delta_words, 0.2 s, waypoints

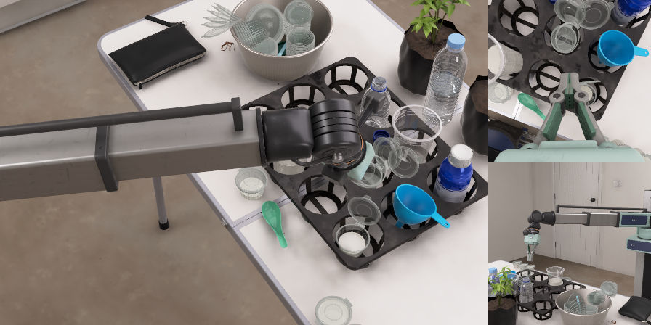R 169 1027 816, 25 89 38, 84 0 -55, 0. Camera 1173, -1 77 63, 100 1 0

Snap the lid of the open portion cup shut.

R right 30 down 17 near 1 tipnear 5 ccw 4 tipleft 3
